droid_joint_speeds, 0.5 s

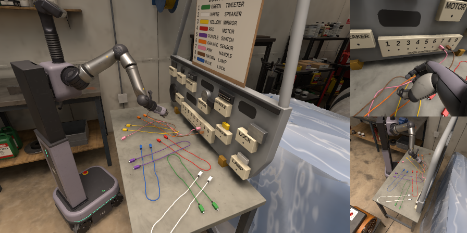R joints 129 25 -50 108 -56 49 106, 414 -490 124, 54 37 -75, 41 -90 -15, 16, tips 12 19 104, 13 59 105, 6 36 62, -8 34 55. Torso joints 809. Base. Camera -353 -1199 673, 69 54 -48, 63 -77 3

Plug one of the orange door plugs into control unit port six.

[-0.08, -0.02, 0.08, 0.07, -0.24, 0.36, -0.39, 0.80, 0.000, 0.000, 0.000, 0.000, 0.000, 0.000, 0.000, 0.000, 0.000, 0.000, 0.000, 0.000, -0.001, 0.000, 0.000, 0.000]
